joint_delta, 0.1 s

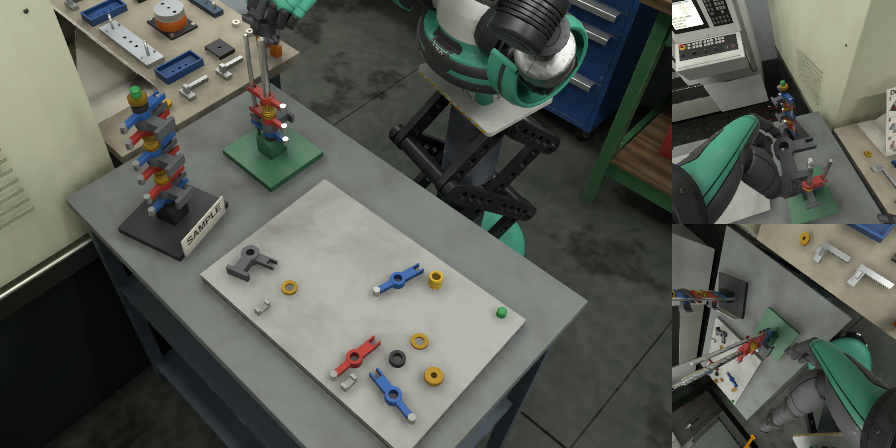R joints -1 77 30 119 122 -81 105, 404 -236 246, -2 99 -17, 40 -15 -90, 96, tips 15 -12 123, 21 106 124, 4 106 125, -13 107 122, -28 104 102. L joints 150 24 -103 97 98 -71 104, 494 -50 381, 16 -44 -89, -94 -34 0, 44, tips 15 -6 124, 15 -85 125, 7 -45 63, -10 -43 56, -22 -42 51. Torso joints 229. Base. Camera 918 925 1079, -31 -55 -77, -86 50 -1

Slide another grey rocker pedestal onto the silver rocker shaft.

R500499502502500499502500t500500500r500500500l500500500 L492475504481494503509485t501476498i502522498m500500500r500501500l501500500 B500500500
